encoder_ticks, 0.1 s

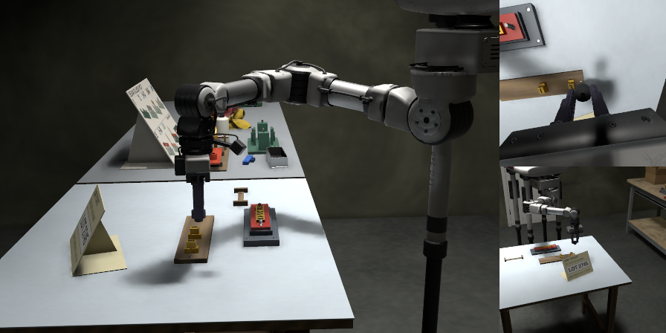R joints 64 98 -88 103 -83 89 -128, 734 -110 117, 2 0 -100, 23 97 0, 28. Torso joints 606. Base. Camera 1022 1054 506, -32 -92 -24, -94 33 -3
2779,3158,1044,3216,1104,3066,591,28,606,0,0,2048

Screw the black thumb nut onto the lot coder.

2874,3155,1061,3309,1113,3073,477,0,606,0,0,2048
